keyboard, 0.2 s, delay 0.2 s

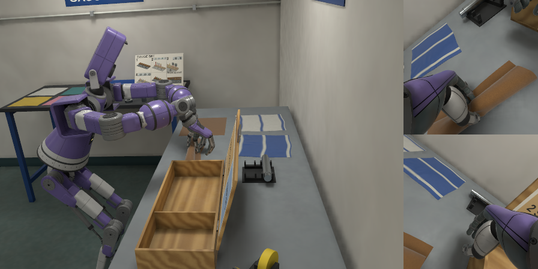R -37 664 1494, -9 100 1, 99 9 -11, 22, tips 15 28 124, 21 65 125, 4 65 126, -13 66 122. L -87 734 1703, -40 92 5, -91 -40 11, 27, tips 15 -22 125, 21 -64 126, 4 -64 126, -13 -61 121. Base. Camera 1628, -2 37 93, 100 6 0

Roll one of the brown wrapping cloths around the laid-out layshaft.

R> x1 L> a5 w1 j3 x15
